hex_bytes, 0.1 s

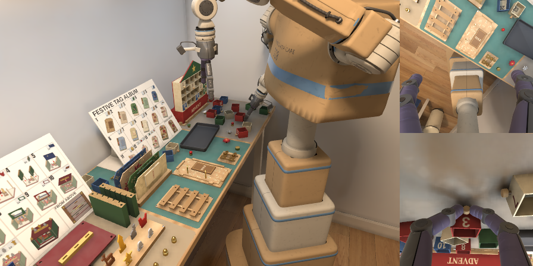R 221 651 1298, -38 91 18, -43 0 -90, 7, tips 0 -12 146, 0 12 147. L 9 298 828, 0 100 0, -14 0 99, 126, tips 0 75 146, 0 -74 147. Base. Camera 679, -2 49 87, 100 5 0

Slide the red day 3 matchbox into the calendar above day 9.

734813747800800800FFF8008008008008008007FB7FC7FE800800800000800800800800800800800800800
